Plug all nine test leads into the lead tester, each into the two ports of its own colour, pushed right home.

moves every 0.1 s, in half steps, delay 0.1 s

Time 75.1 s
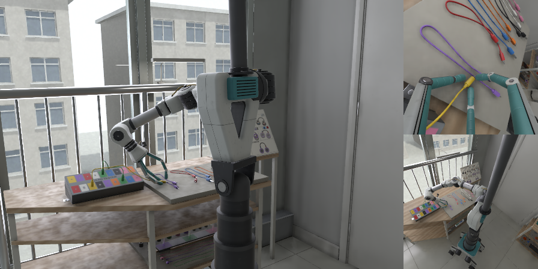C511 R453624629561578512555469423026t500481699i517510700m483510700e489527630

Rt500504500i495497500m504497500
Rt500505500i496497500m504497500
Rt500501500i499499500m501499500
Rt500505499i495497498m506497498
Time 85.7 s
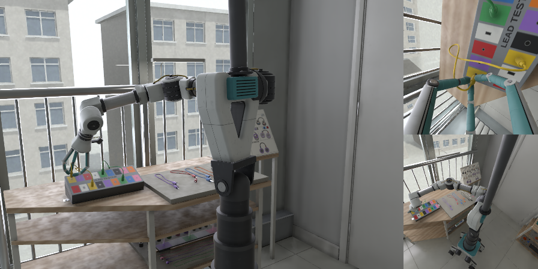C511 R359605600453582532521546414007t500493698i514508700m494504699e472517610

R500506500
hold
R501504498t500510496i484491494m515492494
Rt500512496i482490493m516491493
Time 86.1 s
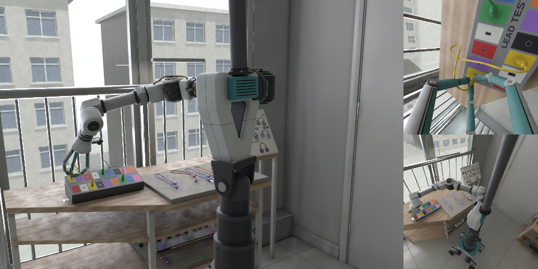C511 R359606601453582532521546414007t500493698i514508700m494503699e472518610

Ri481489492m517490492
hold
R500504500t500513495m518490492
R499508502
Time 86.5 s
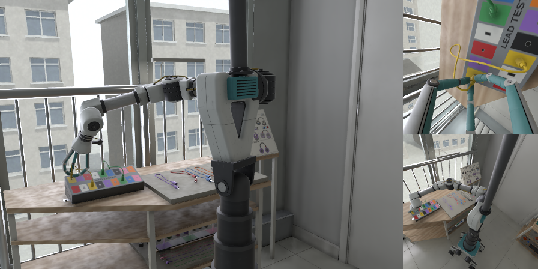C511 R359606601453582532521546414007t500493698i514508699m494503699e472518610

R501512503
R500518504
R500518504
R500518504
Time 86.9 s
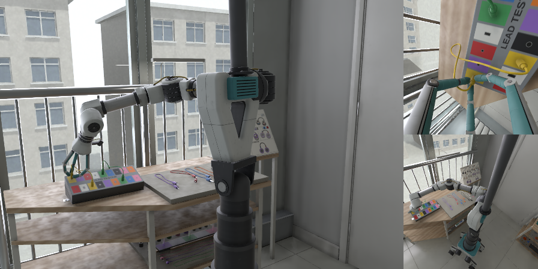C511 R359607601453582532521546414006t500493698i513508699m494503699e472519610

R500518504
hold
hold
R498512503501500498500
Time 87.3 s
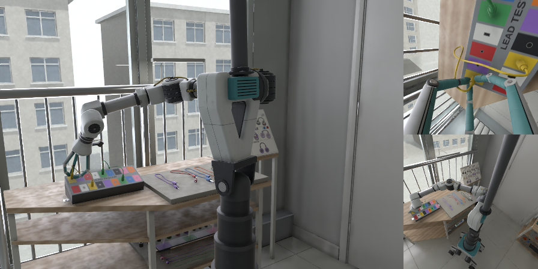C511 R359608601452582532521546414006t500494698i512508698m494500698e472519610

hold
R499512502
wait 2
R498514503t500514494i480488492m520492491
R495516504t500516494i479487491m522491490
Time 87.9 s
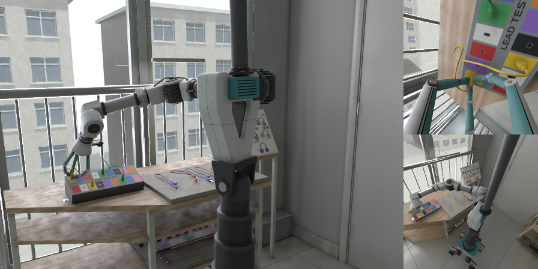C511 R359608601453582532521546414006t500493698i512508698m493500698e472520609

hold
hold
Ri479486492
hold
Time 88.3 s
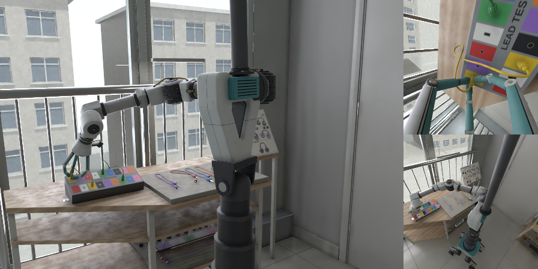C511 R359609602453582532521546414006t500493698i511509698m493499698e471520609

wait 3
R500502500
R500498496
R500496496t500510497i485489495m515496494
Rt500498500i495495499m502503499
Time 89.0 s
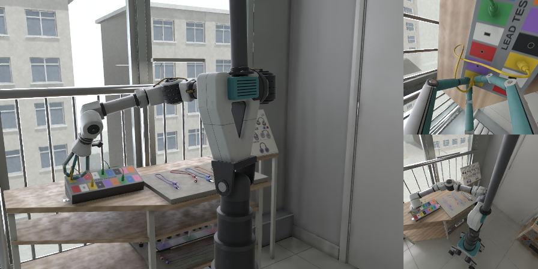C511 R359609602453582532521546414006t500493698i512509698m493499698e471520609

Rt500490501i503500501m493509501
Rt500489501i503500501m492510501
Rt500491501i503501501m492509501
Rt500497501i502501501m496502501
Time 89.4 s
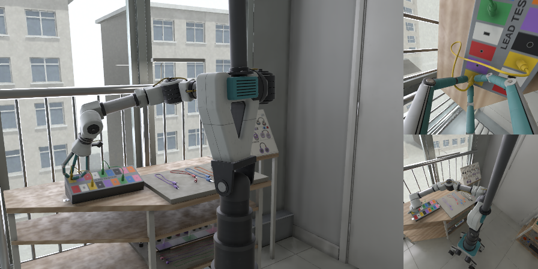C511 R359609601453582532521546414018t500484699i514508699m488507699e471520609

R501498498i501500500m499500500
Rt500501500m501499500
R502494497
R502490497
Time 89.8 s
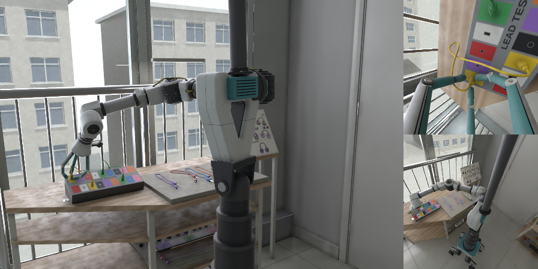C511 R359609601453582533521546414024t500482700i516509700m484510700e472520609

R500486496499500494500
R500482496497502489500
R497474493495506478500
R496464491493508470500t500498500i501501500m498501500
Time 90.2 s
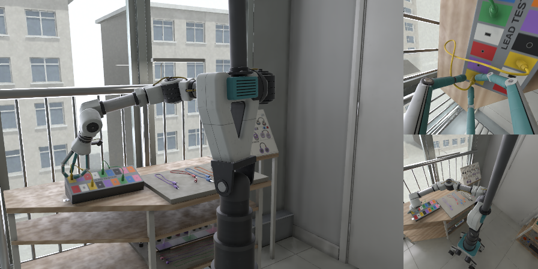C511 R359607601455583532522545414023t500482700i516509700m485509700e471519609

R500452486490510463500
R505444484487512464500t500498500
R518434486482514465500t500498500
R532428490480518468500
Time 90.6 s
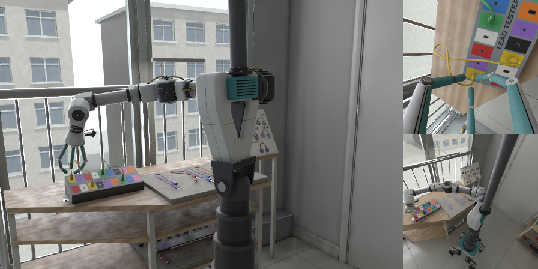C511 R360601600473592530525537410026t500481700i517509700m483510700e466518598

R552428497476522471500t500501500
R569436503475526473500t500501500
R589444513472526473500
R604454522472528473500
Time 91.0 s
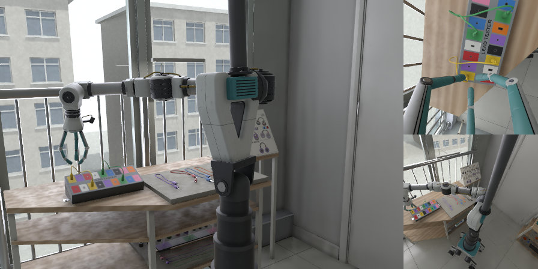C511 R368591598492598520519521404026t500480700i517510700m483510700e463514591

R617464528470528472500
R626472531472528473500
R630480534471526475500
R633488536473524476500
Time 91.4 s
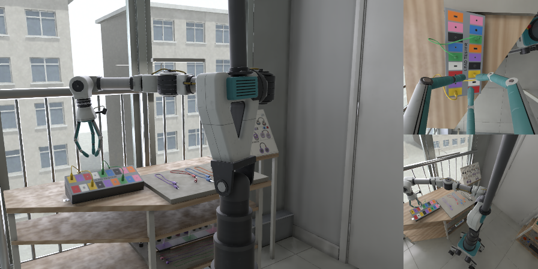C511 R386584602509600504506503400026t500480700i517510700m483510700e470512606

R634496538473524476500
R634504538474524474500
R634508538474524474500
R634514538474524474500
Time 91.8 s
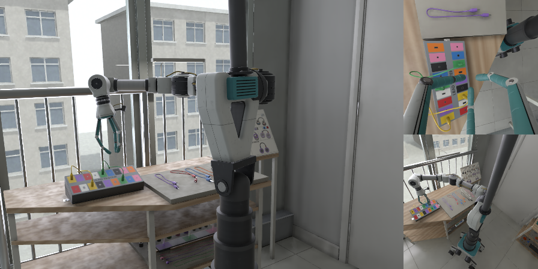C511 R408583607521597487491488401026t500480700i517510700m483510700e483515625

R632520537475524475500e590530575
R631524539474524474500e592524569
R629530538474524474500e591518561
R625536538472526473500e589524553
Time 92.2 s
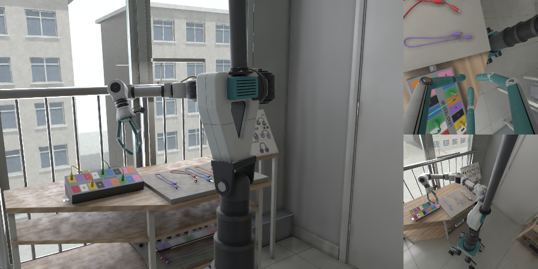C511 R431586613531590470476477406026t500480700i517510700m483510700e498520638

R619544536472526473500e584536543
R612550532472526473500e576548533
R599554526473524476500
R583556521476522478500
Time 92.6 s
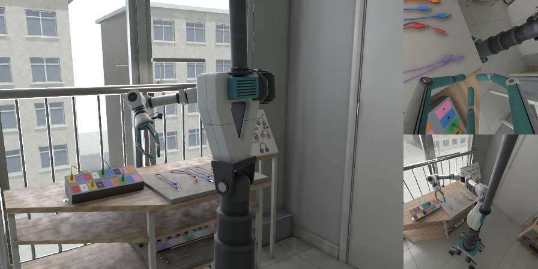C511 R451592619538579452458468415026t500480700i517510700m483510700e513525647

R563554513483516485500
R545548504490508489500
R527536498496504495500
R515524495
